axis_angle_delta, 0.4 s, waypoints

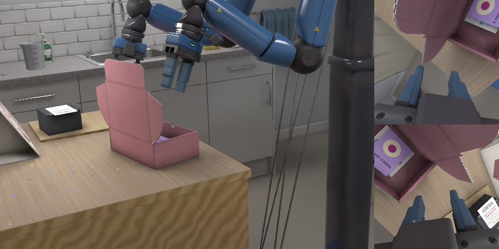R 602 -78 200, 32 11 -94, 94 -13 30, 45. L 496 193 229, 35 17 -92, -74 -56 -39, 45. Base. Camera 724 1400 484, -20 -94 -28, -97 22 -5

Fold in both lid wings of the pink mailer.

right position: 6.4 0.9 3.1; rotation: -0.24 -0.23 0.94 31.0
left position: 4.2 1.3 0.3; rotation: 0.35 0.12 -0.93 10.5
base: 0.0 0.1 0.0
